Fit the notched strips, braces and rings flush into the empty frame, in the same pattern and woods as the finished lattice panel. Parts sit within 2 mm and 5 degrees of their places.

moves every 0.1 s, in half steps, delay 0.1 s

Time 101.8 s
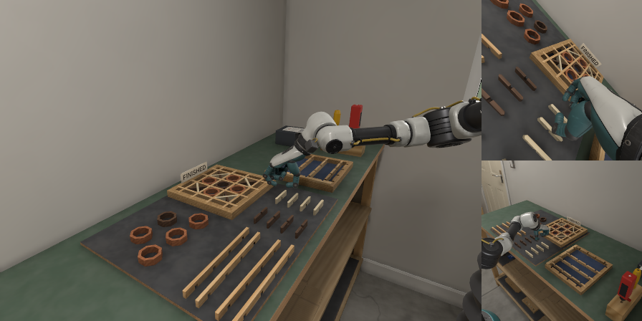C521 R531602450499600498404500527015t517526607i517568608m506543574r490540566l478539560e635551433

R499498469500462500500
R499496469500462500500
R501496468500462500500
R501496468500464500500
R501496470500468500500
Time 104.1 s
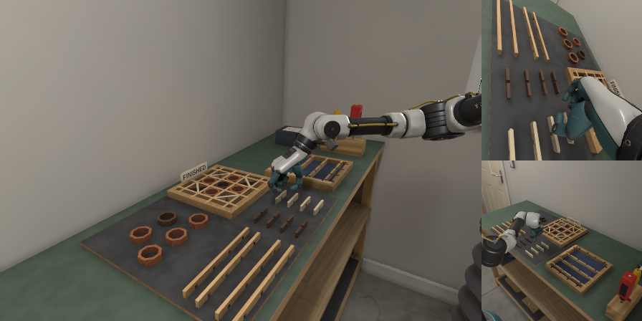C521 R533602444500600499404500473015t517526607i517568608m506543574r490540566l478539560e634548439

B496465492
B496462490
B496459490
B495458490
B495457490
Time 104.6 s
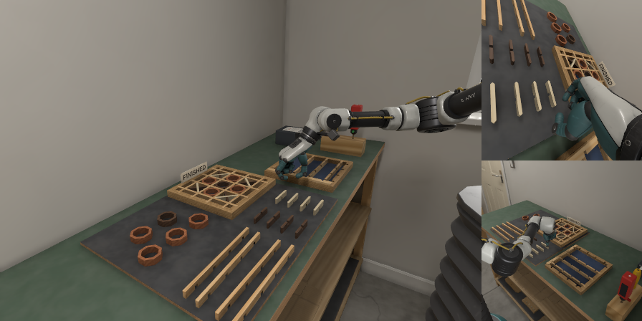C521 R542602468500600499403499476015t517526607i517568608m506543574r490540566l478539560e642548458

B495457489
B495458490
B495461490
B496463491
B496467492
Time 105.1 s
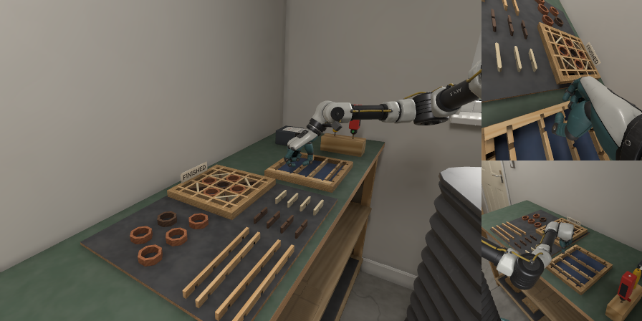C521 R553602494500600499402499480015t517526607i517568608m506543574r490540566l478539560e653548480

B497472493
B497477494
B498483496
B499490498
hold
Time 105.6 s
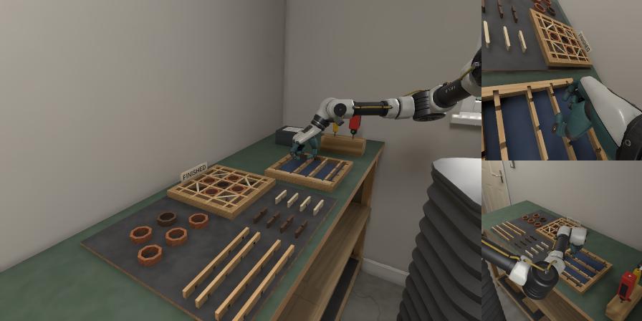C521 R559602509499600499402499482015t517526607i517568608m506543574r490540566l478539560e660548494

hold
hold
hold
hold
R499498496500494500500
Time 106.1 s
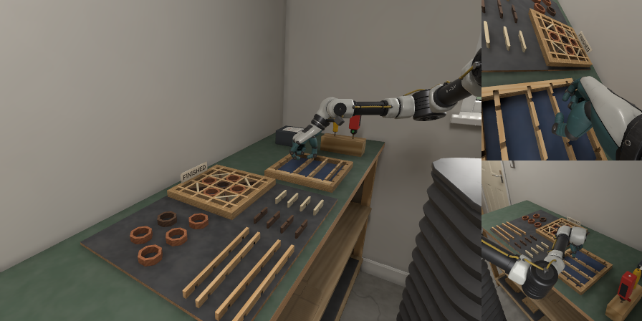C521 R559602509500600499402500482015t517526607i517568608m506543574r490540566l478539560e660548495

R495496489500486500500
R490496482500478500500
R489496476500474500500
R488496474500470500500
R486496475502466499500
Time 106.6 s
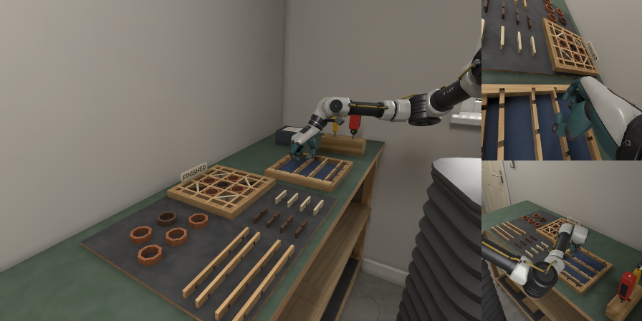C521 R558602505500600499406499466015t517526607i517568608m506543574r490540566l478539560e657552493

R486496475500466500500
R486494473500466500500
R487494472500464500500
R486494473500464500500
R486494473500466500500
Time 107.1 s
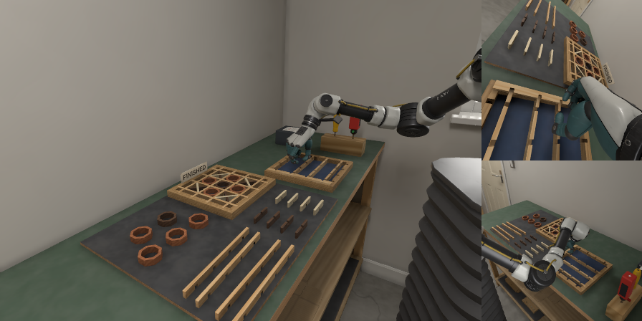C521 R554602499500600499422499438015t517526607i517568608m506543574r490540566l478539560e647559489

R488496474502468499500
R489496478502472499500
R490498482499476498500
R493502485499480498500
R497506489500486500500
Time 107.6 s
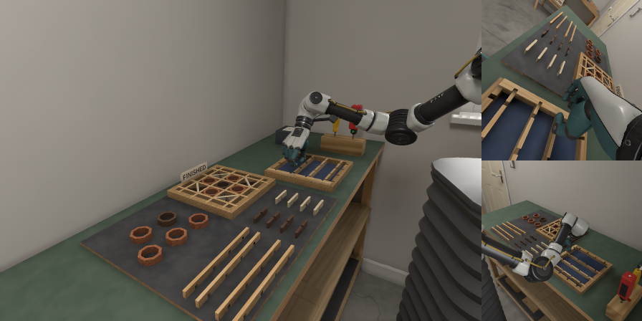C521 R551602493500600499441500420015t517526607i517568608m506543574r490540566l478539560e635564483

R500502492
hold
R501496498
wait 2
R501506498
R501516496
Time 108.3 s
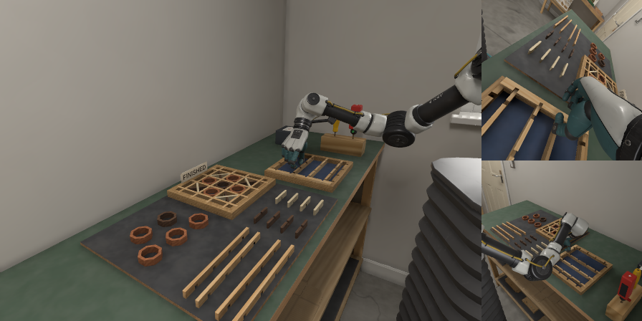C521 R550603492500600499444500417015t517526607i517568608m506543574r490540566l478539560e632565481

R501522496
R501522496
R501520498
R501514498
R501504498
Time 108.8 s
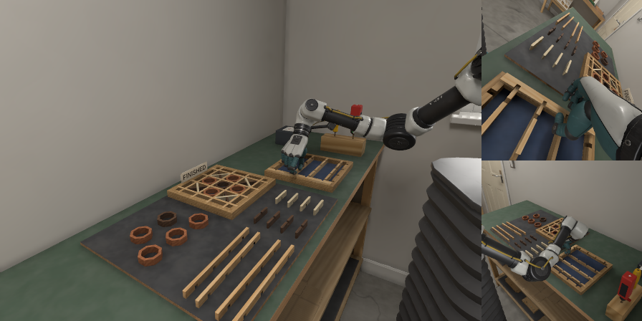C521 R550609492500600499444500417015t517526607i517568608m506543574r490540566l478539560e632567479

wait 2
R501496498
hold
R501500498
R501504498
R501508498
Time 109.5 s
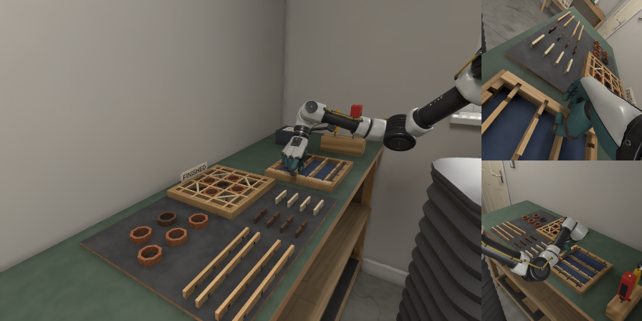C521 R550610492500600499444500417015t517526607i517568608m506543574r490540566l478539560e632568479

R501508498
R501508498
R501506498
R501502498
R501500498
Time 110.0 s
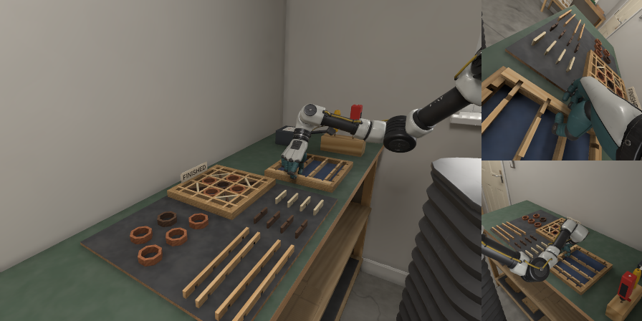C521 R550613492500600499444500417015t517526607i517568608m506543574r490540566l478539560e632569478

hold
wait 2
Rt500505500i500495500
hold
Ri501495500
Ri501495500
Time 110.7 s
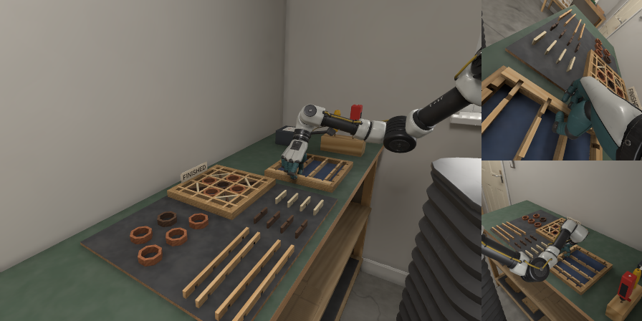C521 R551613492500600499444500417010t517529607i517565608m506543574r490540566l478539560e632569478

Rt500501500i500495500
Rt500502500i500497500
Rt500500499i500498499
Rt501502498i501497498m500500497r500500497l501501498
hold
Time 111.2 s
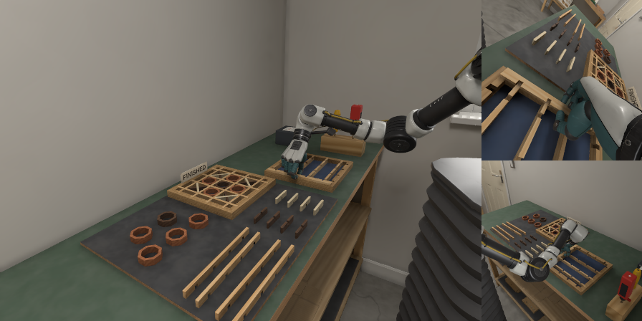C521 R550613492500600499444500417007t517530607i518561608m506543574r490540566l478539559e632569478

Rt501504498i501495498m500500497r500500497l501500497
Rt500503499m500500497r500500497l500500498
Rm500500497r500500497l500500498
Rm500500497r500500497l500500498
Rm500500497r500500497l500501498
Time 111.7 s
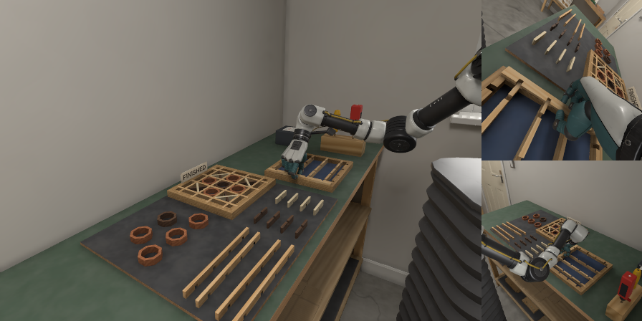C521 R551613492500600499444500417005t518532606i518561608m506544569r490540561l479539556e632569478

hold
Rm500501498r500501498l500501498
R501494498
R501486498
R501480498m500500499r499502499l500501499
R501476498
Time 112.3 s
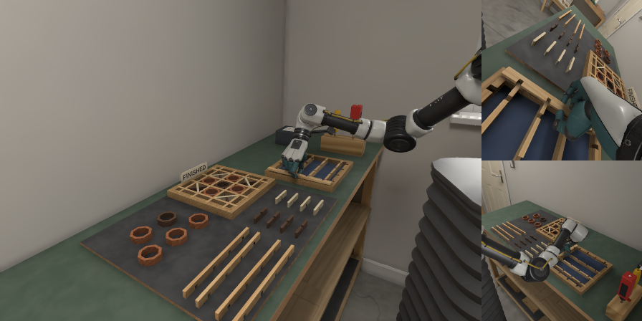C521 R551612492500600499444500417006t518532606i518561608m506544565r490541558l478541553e632568478

R501472498
R499464498
R499468498
R501482498
hold
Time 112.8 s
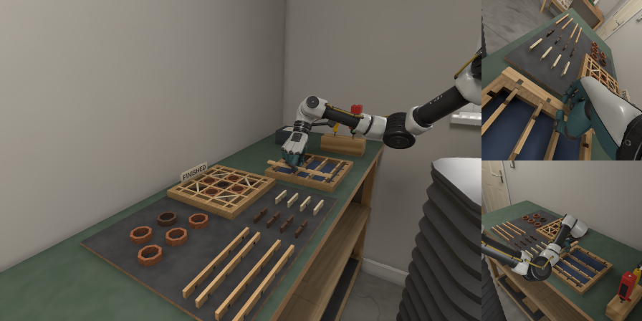C521 R550605492500600500444500417006t518532606i518561608m506544565r490542557l478542552e632566480

hold
hold
R496490495502504499500
R493482492500512500500
R488476487500520500500
R485474484500528500500
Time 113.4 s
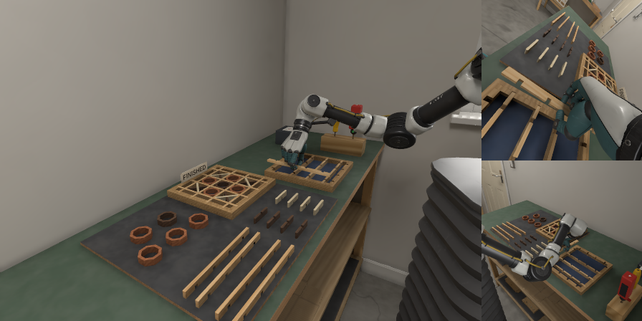C521 R549603491500600500439500421006t518532606i518561608m506544565r490542557l478542552e633566481

R480480481500532500500
R478490482501536502500
R477496480501538502500
R477496480500538500500
R477496480500536500500
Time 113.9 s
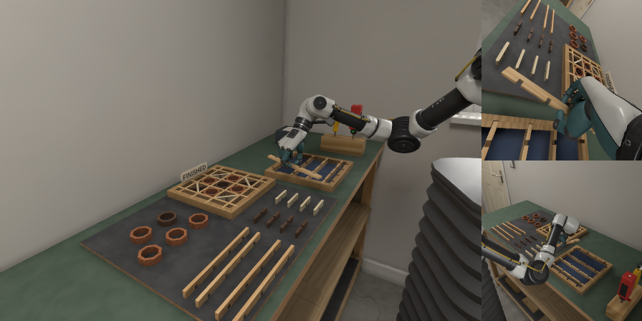C521 R544600487500600500418500443006t518532606i518561608m506544565r490542557l478542552e635569478

R480496481500532500500
R483496484500526500500
R488496489500520500500
R494496494501512502500
hold
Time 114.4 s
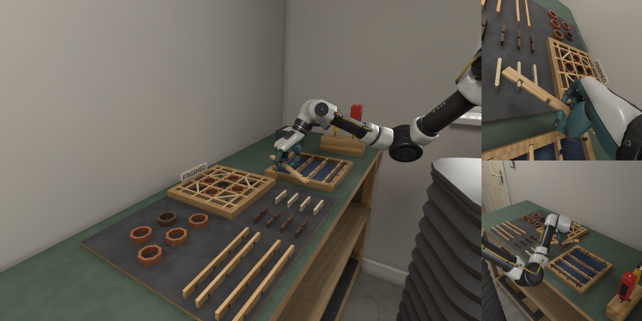C521 R539600483500600499407500465006t518532606i518561608m506544565r490542557l478542552e633575472

R501498498
hold
Rt499502499
hold
hold
R501498496
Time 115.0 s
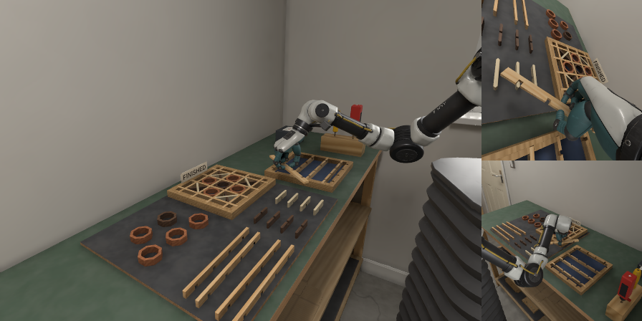C521 R539600483500600499406499465006t518532607i518561608m506544565r490542557l478542552e634575471

hold
hold
hold
B497500496
B487498483
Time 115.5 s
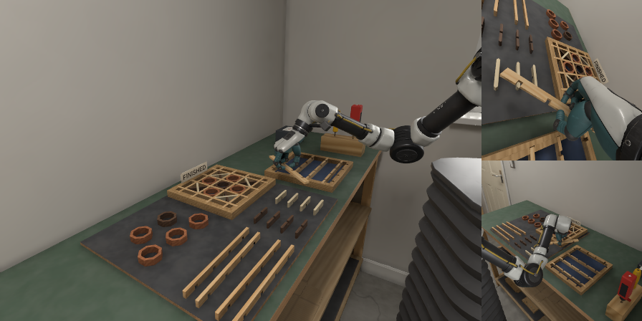C521 R539601483500600499406499465006t517532607i518561608m506544565r490542557l478542552e634575471

B473495465
R514492498500500500500 B461493450
B454493441
B451493438
B454493442
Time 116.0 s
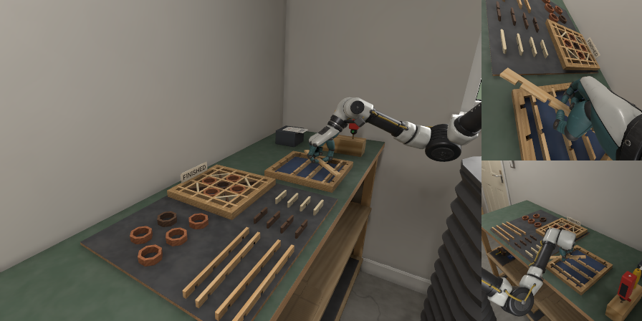C521 R578601498500600499402500481006t517532607i518561608m506544565r490542557l478542552e665575472

R486498496 B461494449
B474496465
B488498483
hold
hold
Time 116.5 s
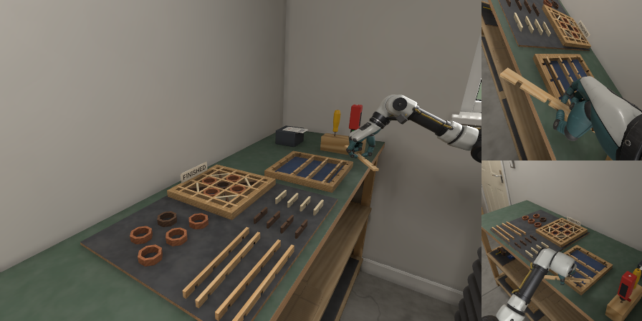C521 R611600505499600499400499495006t517532607i518561608m506544565r490542557l478542552e695575465

hold
hold
hold
hold
hold
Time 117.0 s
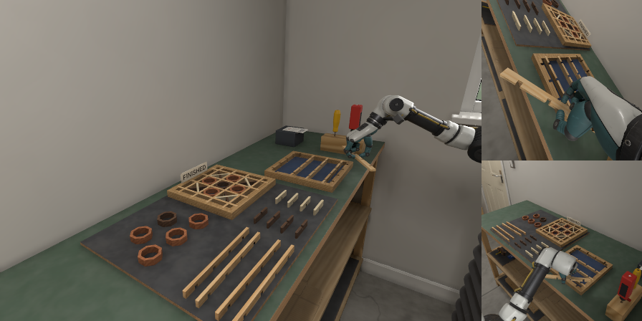C521 R609600505500600499400500495006t517532607i518561608m506544565r490542557l478542552e696575466

hold
hold
hold
R494496495500508500500
R489494493500516500500
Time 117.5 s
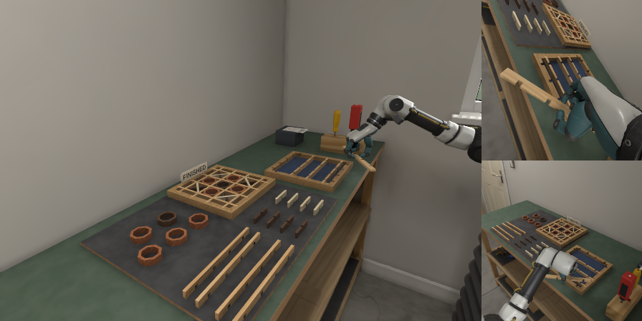C521 R609601505500600499400500495006t517532607i518561608m506544565r490542557l478542552e696575466

R483494491500524500500
R478496488500530500500
R473498487500536500500
R471498486500538500500
R471500486500538500500
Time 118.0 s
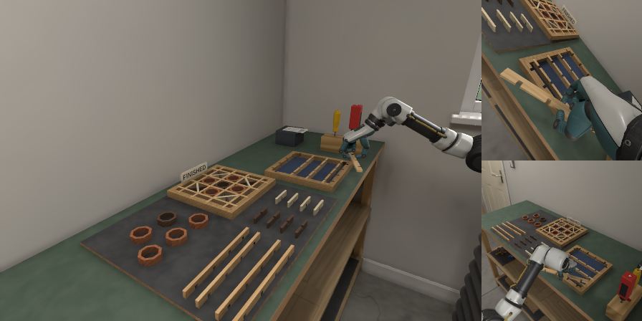C521 R604601503500600498402500521006t517532607i518561608m506544565r490542557l478542552e690580459

R473504487502538499500
R476514489502534499500
R478522490500530500500t499502499i501494497
R485528492500522500500
R489524493502514499500
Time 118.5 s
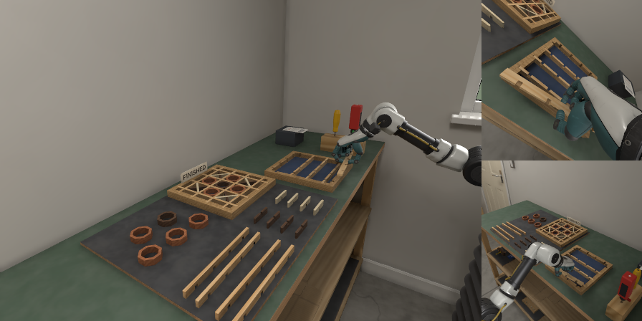C521 R597605500499600498413500550006t517532607i518561608m506544565r490542557l478542552e678585446

R496514495502508499500
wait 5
R499496498
hold
hold
hold
R501502498500502500500
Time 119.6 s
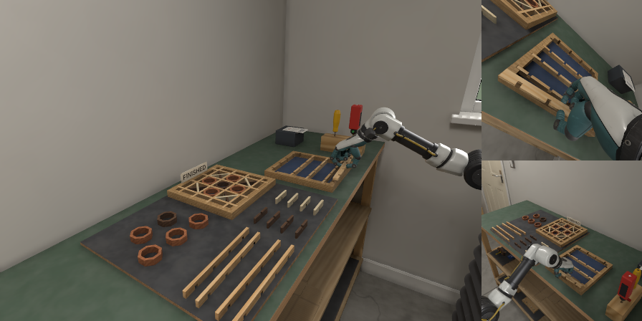C521 R596608500499600499416500554006t517532607i518561608m506544565r490542557l478542552e676586442

R501508498500506500500
R503516497500506500500
R501518496500506500500
R501516498
R501510498
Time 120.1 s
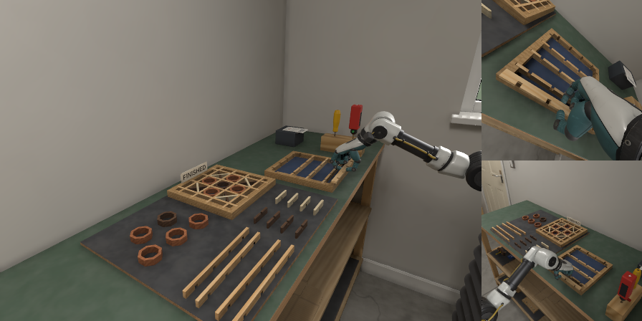C521 R596612500499600499418500558006t517532607i518561608m506544565r490542557l478542552e677587441

R501504498
R501498498501500502500
hold
hold
R499496498
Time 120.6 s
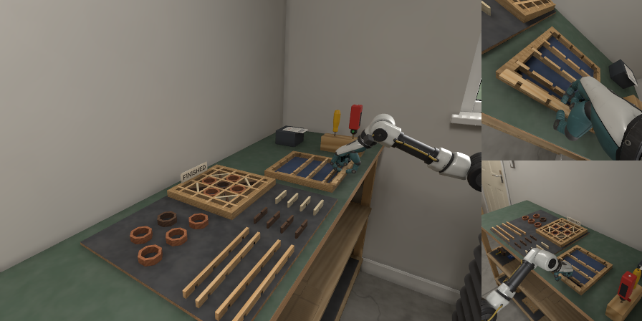C521 R596613500499600499418500558006t517532607i518561608m506544565r490542557l478542552e677587440

Rt500501499i501497498
Rt500501500i500499500
Rt500498500i500502500
Rt500495501i500504500
Rt500494501i500505499
Rt500498500i499504500m500500502r500499501l500499501
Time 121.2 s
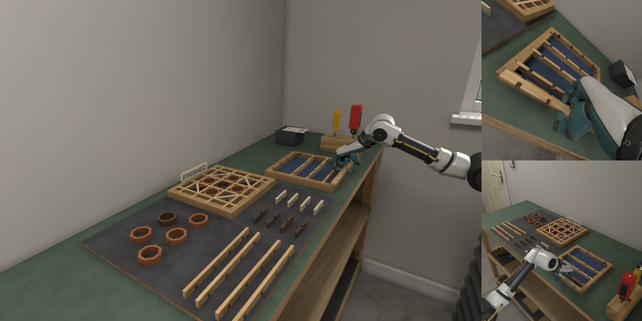C521 R596613500499600499418500558011t517528607i518564608m506544565r490542557l478542552e677587440

Rt500500499i499502500m500499505r500498503l500498504
Rm500500506r501497504l500500503
Rm500500506r500499506l500500503
Rm500500504l501500503
R501498498504500505500m500500503r500501503
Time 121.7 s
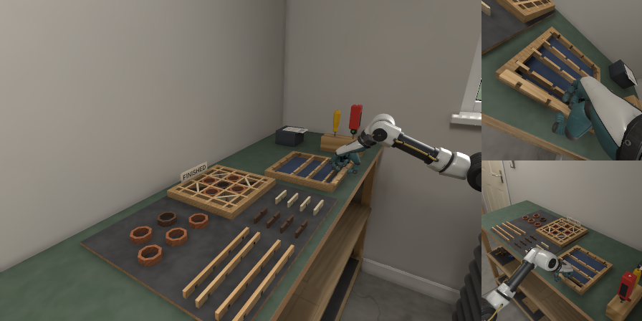C521 R596613500499600499418500558013t517527607i517567608m506544572r490540563l478541556e677587440

R503500497513496515500r500500502
R505502496522496523500r500500502l500500501
R505504494523498528500
R501504496522500531500l500499501
R501504498521500529500
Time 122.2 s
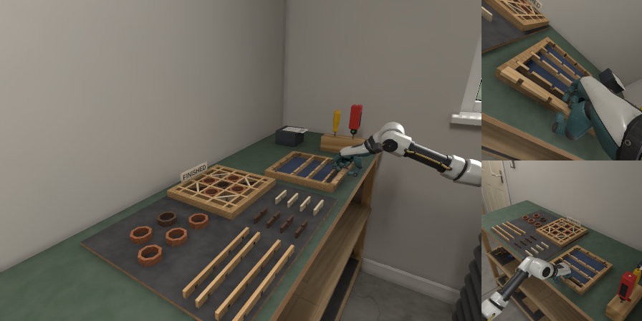C521 R596614500481597512419478555013t517527607i517567608m506544574r490540566l478540558e686590436

R499504498518500526500
R498502499515500523500l501500501
R496500499512500517500
R498498499
hold
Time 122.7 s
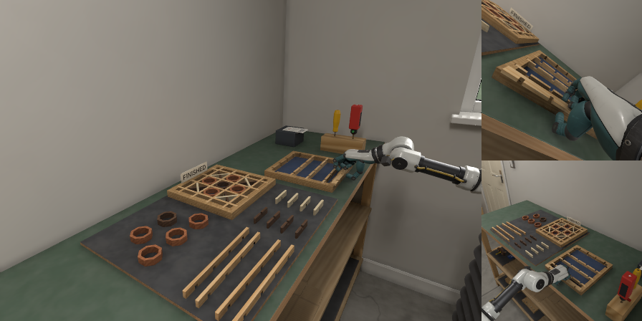C521 R595615501462589525426455550013t517527607i517567608m506544574r490540566l479539560e694592430

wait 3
Rt500502499i500498499
Rt501504498i501496498m500500498r500500498l500500498
Rt500501500i500499500m500500501r500500499l500499500
Rt500502500i500498500m500500499r500500499l500500499
Rt500502501i500498501m500500501r500500501l500500501
Rt500501500i500498500
Rt501503499i501496499m500500498r500501498l500500498
